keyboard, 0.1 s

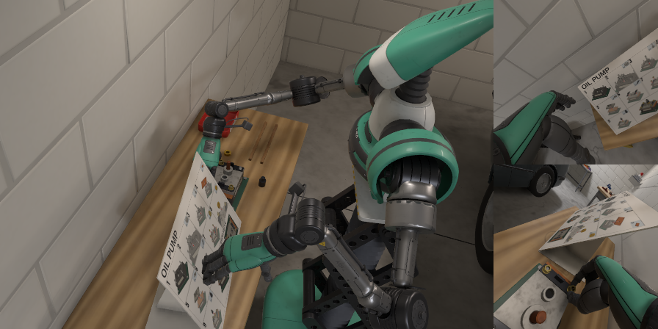R -2 1043 1076, 0 100 0, -14 0 -99, 1, tips 16 35 124, 18 58 124, 7 45 63, -10 43 56, -22 42 51. L 68 790 554, 0 100 0, 100 0 -9, 96, tips 15 12 123, 21 -106 124, 4 -106 125, -13 -107 122, -28 -104 102. Base. Camera 1132, 7 67 74, 99 -11 0

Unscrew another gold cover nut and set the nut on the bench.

R> q11 x1 thumb 0 -1 0
